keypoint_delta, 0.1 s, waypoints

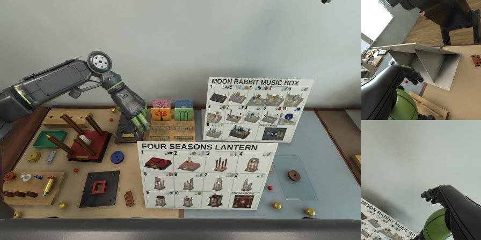R 290 112 433, 0 100 -1, 0 1 100, 96, tips 15 -12 123, 21 106 124, 4 106 125, -13 107 122, -28 104 102. L -165 476 316, 4 100 -2, -76 5 65, 74, tips 15 -4 124, 24 -90 125, 6 -95 125, -10 -40 66, -22 -39 60. Base. Head 0 55. Camera 683, 0 82 57, 100 0 0

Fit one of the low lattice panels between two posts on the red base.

R499499499t500500500i500500500m500500500r500500500 L518526509527498488467503515t500482500i500515500m500516500r500500500l500499499 B500501500 E499499
